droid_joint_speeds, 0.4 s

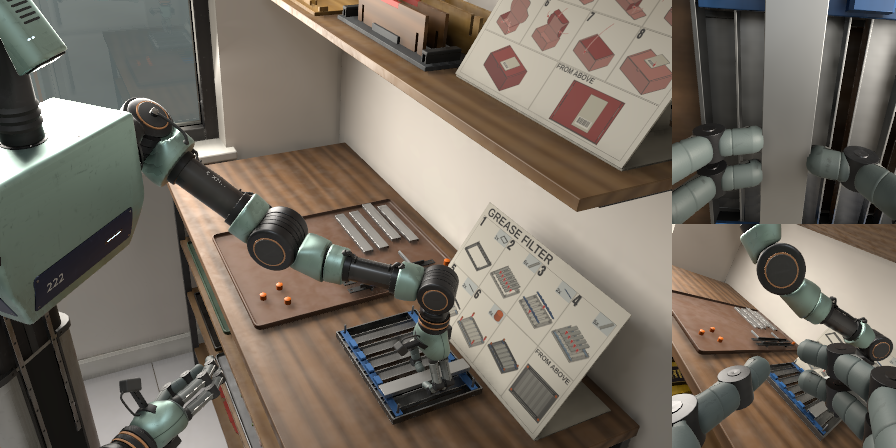R joints -12 13 122 99 -80 -13, 356 -43 254, 6 100 -1, 84 -4 53, 18, tips 0 -18 146, 12 17 147, -12 17 147. L joints 49 6 38 4 -87 -49, 648 294 26, 0 -1 -100, -72 70 -1, 23, tips 0 21 129, 12 -19 130, -12 -19 130. Torso joints 803. Base. Camera 787 -629 974, -30 79 -53, 93 36 2

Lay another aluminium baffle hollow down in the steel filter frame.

[0.00, 0.00, 0.00, 0.00, 0.00, 0.00, 0.86, 0.000, 0.000, 0.000, 0.000, 0.000, 0.000, 0.000, 0.000, 0.000, 0.04, -0.01, -0.14, -0.01, 0.11, 0.00, 0.93, 0.000, 0.000, 0.000, 0.000, 0.000, 0.000, 0.000, 0.000, 0.000, 0.000, 0.000, 0.000, 0.000]
